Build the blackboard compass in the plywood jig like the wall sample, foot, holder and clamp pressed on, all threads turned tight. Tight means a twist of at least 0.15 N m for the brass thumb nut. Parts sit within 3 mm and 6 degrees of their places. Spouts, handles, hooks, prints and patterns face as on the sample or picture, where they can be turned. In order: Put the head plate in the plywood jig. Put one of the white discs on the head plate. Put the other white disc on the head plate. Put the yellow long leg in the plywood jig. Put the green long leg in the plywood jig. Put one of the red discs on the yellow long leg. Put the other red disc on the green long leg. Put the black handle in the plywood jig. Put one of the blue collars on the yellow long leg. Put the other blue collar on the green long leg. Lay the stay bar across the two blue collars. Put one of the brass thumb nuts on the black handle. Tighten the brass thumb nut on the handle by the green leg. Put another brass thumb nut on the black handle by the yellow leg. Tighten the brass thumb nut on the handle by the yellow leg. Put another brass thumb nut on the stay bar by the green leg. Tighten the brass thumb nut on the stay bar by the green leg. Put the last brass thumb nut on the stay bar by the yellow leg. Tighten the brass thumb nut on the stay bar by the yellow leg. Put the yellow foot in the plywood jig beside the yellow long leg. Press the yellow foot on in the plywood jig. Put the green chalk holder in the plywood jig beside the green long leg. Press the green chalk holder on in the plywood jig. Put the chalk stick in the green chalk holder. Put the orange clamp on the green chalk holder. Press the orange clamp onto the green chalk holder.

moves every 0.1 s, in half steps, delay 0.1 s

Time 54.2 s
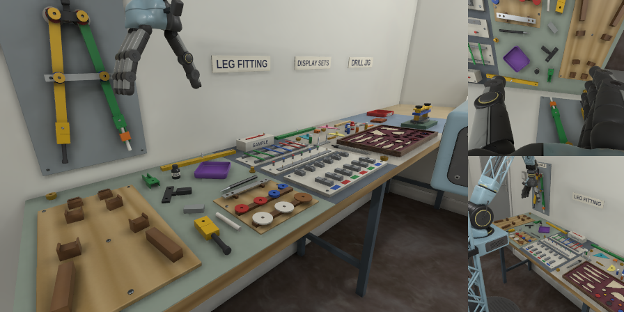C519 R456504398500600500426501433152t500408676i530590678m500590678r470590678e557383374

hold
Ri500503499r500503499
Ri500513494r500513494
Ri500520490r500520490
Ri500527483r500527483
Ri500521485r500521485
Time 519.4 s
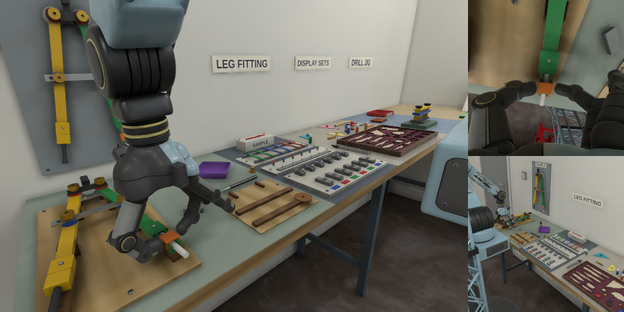C519 R469565334504600506563493577031t500471658i530621660m500526660r470622660e525419266

R500496500494510503500r500504496
R499496499493514504500
R499498499492512506500
R500498500496508504500r500505496
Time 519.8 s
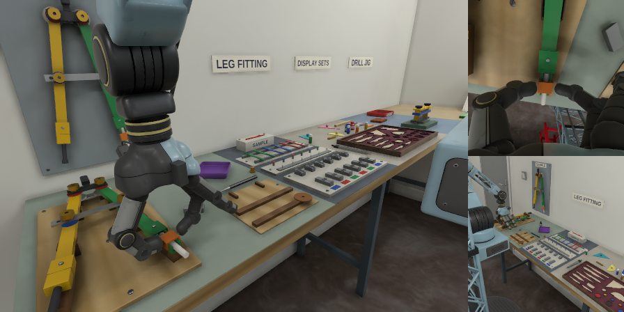C519 R469565334502600503567497574031t500472657i530624657m500526660r470621660e525418268

hold
Rr500503497
R500500500
Rt500501500m500498500
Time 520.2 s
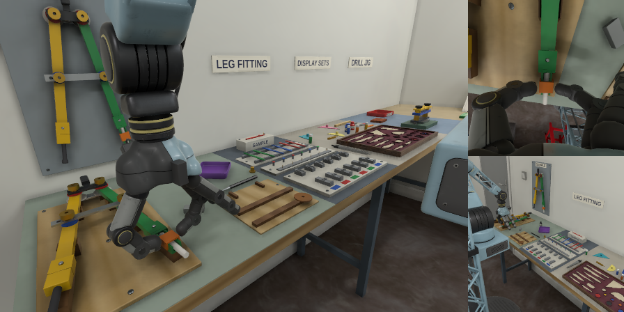C519 R469564333500600501570499571031t500472657i530624657m500526660r470625657e525416270

Rt500505500m500495500
Rm500495500
Rm500495500
Rt500498500m500499499
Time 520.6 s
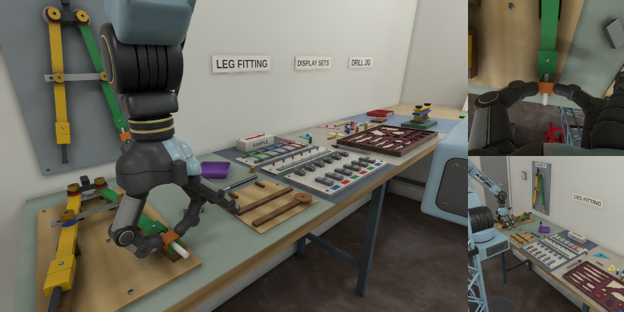C519 R469564334500600501570499571023t500476658i530624657m500522660r470625656e525417270

Rt500505497i500497503m500488494r500496503
Rt500512493i500494505m500478487r500493506
Rt500518490i500493506m500472482r500493506
Ri500492506r500492506
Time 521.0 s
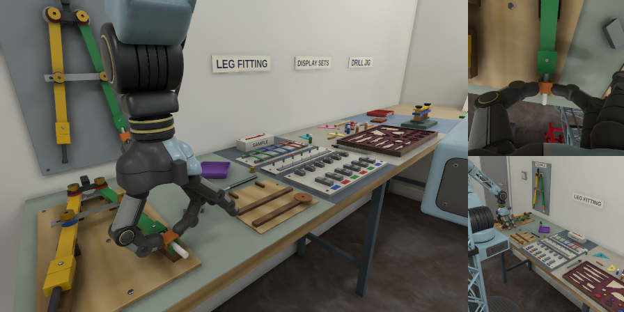C519 R469564334500600501570499571020t500476657i530620660m500519659r470620660e525416270

Rt500518491i500492506m500471483r500492506
Ri500492506r500492506
Ri500492505m500471482r500492505
Ri500492505m500471481r500492505
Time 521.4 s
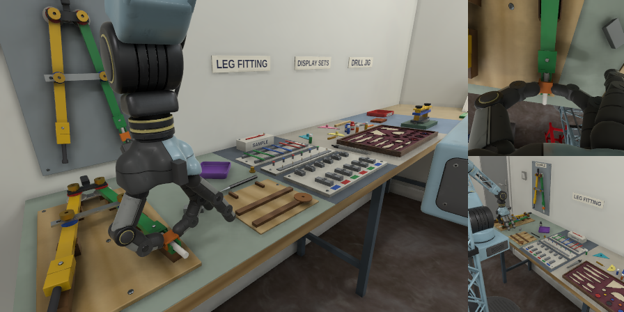C519 R469564334500600501570499571019t500477657i530610668m500519660r470610669e525416270

Ri500492505r500492505
Ri500492505r500492505
Ri500492504r500493504
hold
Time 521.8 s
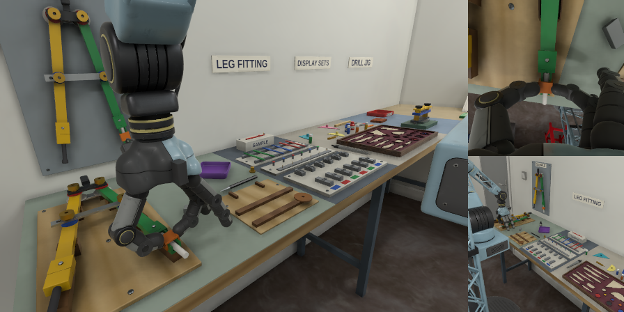C519 R469564334500600501570499571019t500477657i530600674m500519660r470600674e525416270

R500506500
R500510500i500497501r500498500
R500516500
R500520500r500498501
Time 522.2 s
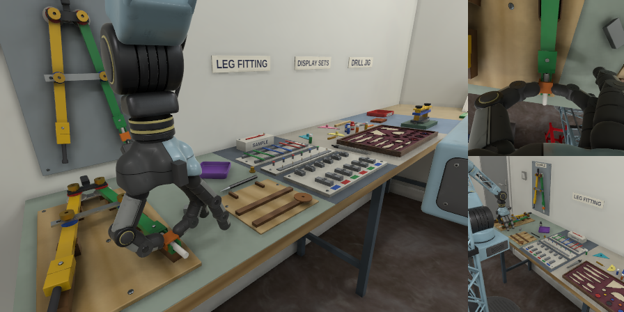C519 R468565334500600501570500571019t500477656i530596676m500519660r470597675e525417270

R500526500
R501530501499500499500
R501534501
R500534500e482524496
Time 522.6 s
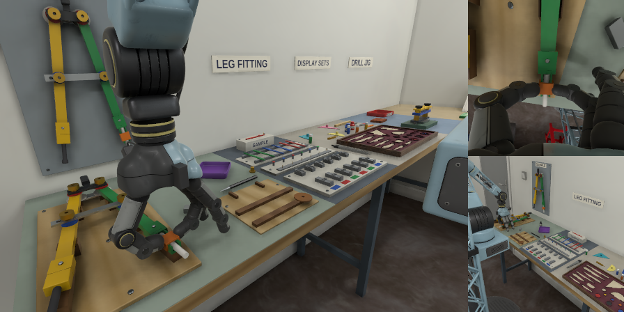C519 R468566333499600500570500571020t500477654i530595676m500520658r470596676e524417271

R500534500
R501530499
R501522499
R501514499t500517494m500470486r500499500
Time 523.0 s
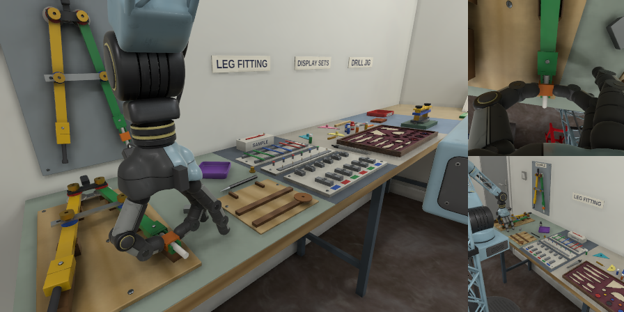C519 R468566334500600500570500571020t500477654i530595676m500520656r470595676e523418270

R500502500
R500492500
R500486500
R500484500t500518491m500470481
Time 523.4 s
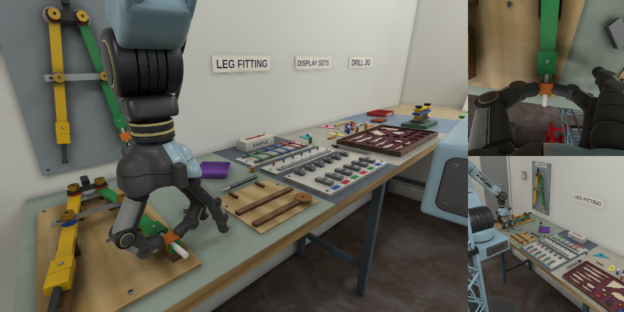C519 R469565334500600500570500571019t500477656i530595676m500519659r470594676e524417270

R500488500
hold
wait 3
R501502501
R500506503
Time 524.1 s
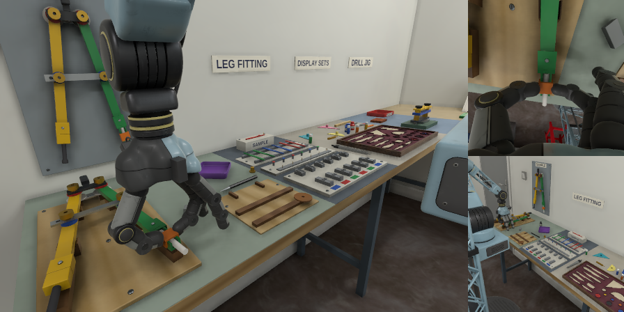C519 R468563334500600500570500571019t500477657i530595676m500519659r470594676e525416270

R501506504
R501504504
hold
hold
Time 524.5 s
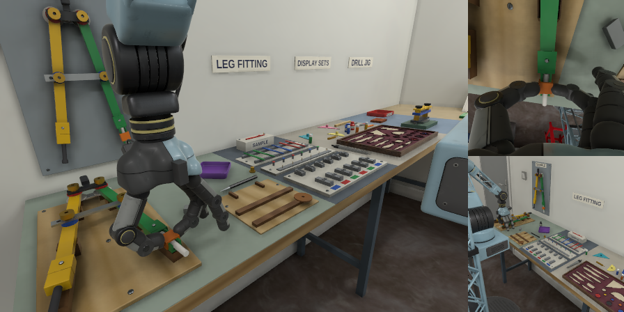C519 R469565334500600500570500571019t500477657i530595676m500519659r470594676e524416271

R500500500
hold
Rt500514493m500476486
Rt500505498m500491496
Rt500499500m500499500
Rm500501500
Rt500499499
Rm500500499
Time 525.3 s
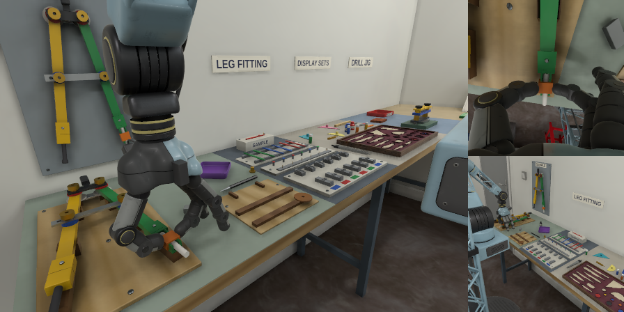C519 R469565334500600500570500571023t500475657i530595676m500522660r470594676e524416271

Rt500497499m500502499
Rt500493500i500510495m500507499r500510495
Rt500493501i500517491m500508500r500517491
Rt500496501i500517490m500505500r500517490
Rt500499501i500516489m500502501r500516489
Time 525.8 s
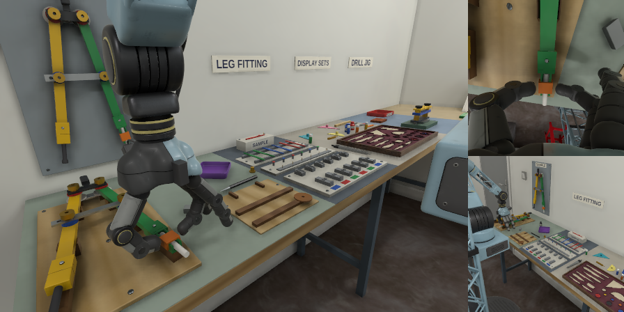C519 R469565334500600500570500571036t500469657i530607670m500528660r470607670e524416271

Ri500513490r500514489
Ri500510493r500511492
R500492500i500506495
R501480501r500503498
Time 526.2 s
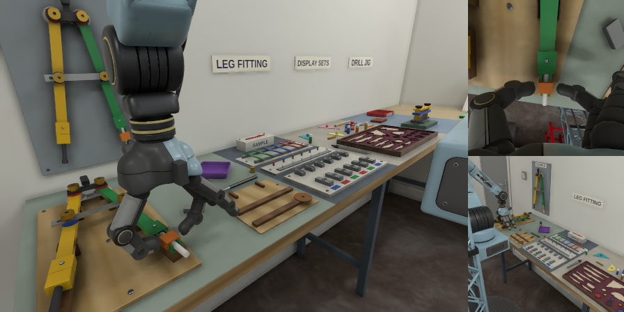C519 R469564334500600500570500571037t500469658i530623658m500529660r470624658e525416271

R503460500e521482493
R506444500i500501499
R517424497
R530412498
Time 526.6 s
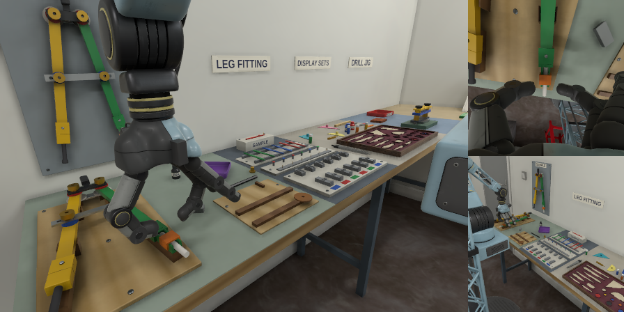C519 R470554334500600500570500571037t500469658i530624657m500529660r470624658e531410270

R548414497e575440495
R564428495e579444493
R569452495
R562474496
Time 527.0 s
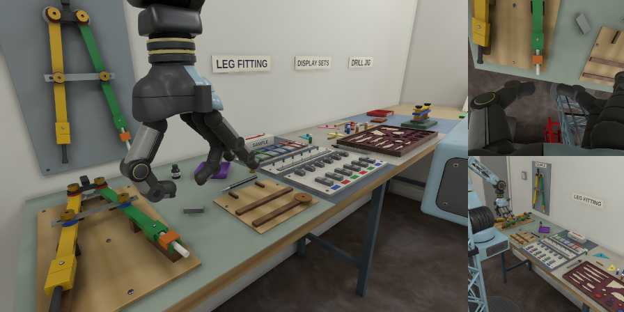C519 R480539333499600500570500571037t500469658i530624657m500529660r470624658e543400269

R545490497
R528498497
R514500500
R504500501
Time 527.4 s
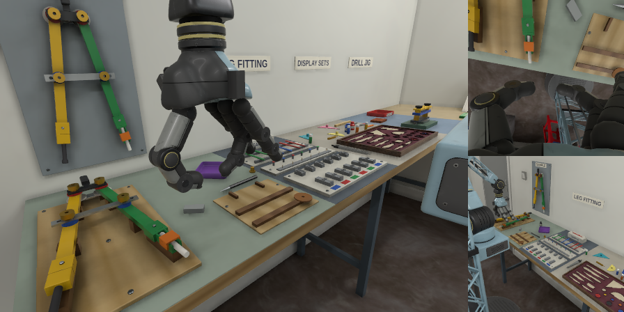C519 R489537333500600500570500571037t500469658i530624657m500529660r470624658e552394270

hold
hold
hold
hold
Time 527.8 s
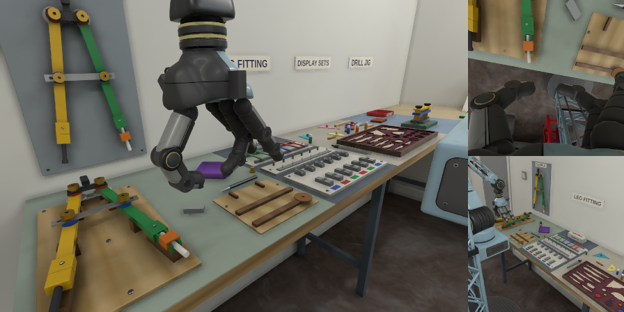C519 R489537333500600500570500571037t500469658i530624657m500529660r470624658e552394270

hold
hold
hold
hold
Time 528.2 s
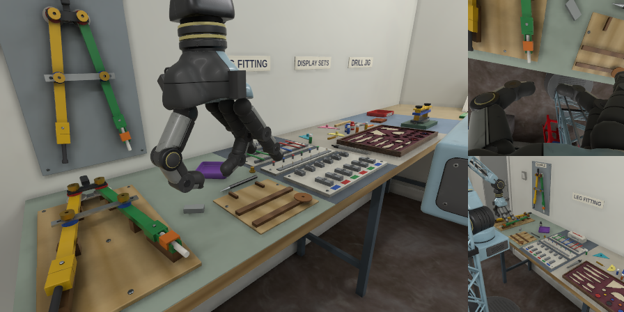C519 R489537333500600500570500571037t500469658i530624657m500529660r470624658e552394270

done
